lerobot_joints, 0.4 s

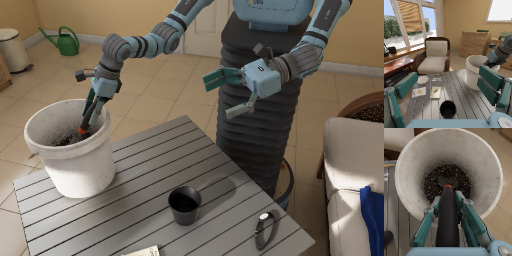R joints 48 23 61 -3 -90 -147, 547 -467 243, 26 -39 -88, -75 -65 6, 30. L joints 47 -16 74 42 -66 134, 610 -76 415, 56 -79 -25, -82 -57 1, 120. Torso joints 359. Camera 1184 37 806, -74 -22 -63, -27 96 -1
{"right_j1.pos": 48.1, "right_j2.pos": 22.7, "right_j3.pos": 61.4, "right_j4.pos": -3.1, "right_j5.pos": -90.4, "right_j6.pos": -146.9, "right_grip.pos": 25, "left_j1.pos": 46.7, "left_j2.pos": -15.8, "left_j3.pos": 73.6, "left_j4.pos": 41.7, "left_j5.pos": -65.9, "left_j6.pos": 134.3, "left_grip.pos": 100, "t1.pos": 358.8}

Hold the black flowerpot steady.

{"right_j1.pos": 48.5, "right_j2.pos": 22.9, "right_j3.pos": 66.2, "right_j4.pos": -3.5, "right_j5.pos": -94.5, "right_j6.pos": -147.4, "right_grip.pos": 1, "left_j1.pos": 46.7, "left_j2.pos": -15.8, "left_j3.pos": 73.8, "left_j4.pos": 41.7, "left_j5.pos": -66.0, "left_j6.pos": 134.4, "left_grip.pos": 100, "t1.pos": 358.8}
